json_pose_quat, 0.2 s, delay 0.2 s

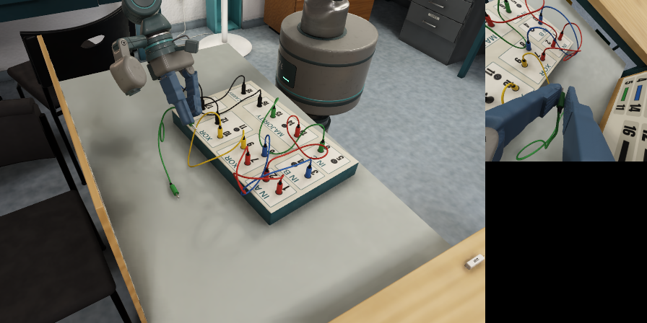R 627 435 920, -17 60 -79, 84 51 21, 10. Base. Camera 759 1055 1402, -28 -66 -70, -93 36 3
{"arm": {"position": [0.627, 0.435, 0.920], "rotation": [0.224, -0.435, -0.839, -0.239], "gripper": 0.010}, "base": [0.000, 0.000, 0.000]}

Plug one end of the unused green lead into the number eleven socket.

{"arm": {"position": [0.558, 0.389, 0.921], "rotation": [0.008, -0.389, -0.914, -0.113], "gripper": 0.000}}
